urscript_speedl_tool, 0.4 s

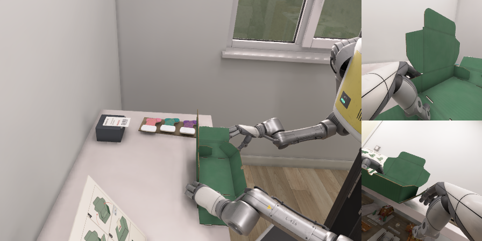R 268 778 1044, -66 70 -28, -71 -70 -5, 65, tips 12 10 134, 25 91 136, 7 92 136, -11 92 132. L 130 770 750, 1 69 72, 89 32 -32, 62, tips 13 -14 129, 25 -92 136, 6 -92 135, -11 -92 131. Base. Camera 1598, 3 53 85, 100 -6 0

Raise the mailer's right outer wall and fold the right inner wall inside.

speedl(in_tool([0.026, 0.010, -0.018, 0.42, -0.09, 0.22]), a=5) # right
rq_move(92) # right
set_thumb([0.000, 0.000, 0.000]) # right
set_index([-0.001, -0.001, -0.002]) # right
set_middle([0.000, 0.000, 0.000]) # right
set_ring([0.000, 0.000, 0.000]) # right
speedl(in_tool([0.000, -0.001, 0.001, 0.00, 0.00, 0.00]), a=5) # left
rq_move(71) # left
set_thumb([0.000, 0.000, 0.000]) # left
set_index([-0.002, 0.004, -0.001]) # left
set_middle([0.000, 0.000, 0.000]) # left
set_ring([0.000, 0.000, 0.000]) # left
set_base([0.000, 0.000, 0.000])
